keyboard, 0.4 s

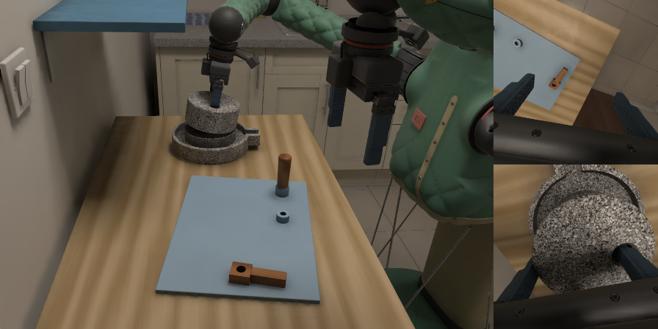R -74 448 1122, -16 99 0, 10 1 -100, 100. L 158 268 565, 0 100 0, 24 0 -97, 110. Camera 571, 2 49 87, 100 -3 0

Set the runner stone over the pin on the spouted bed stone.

R> a7 f12 s1 i1 l8 x40
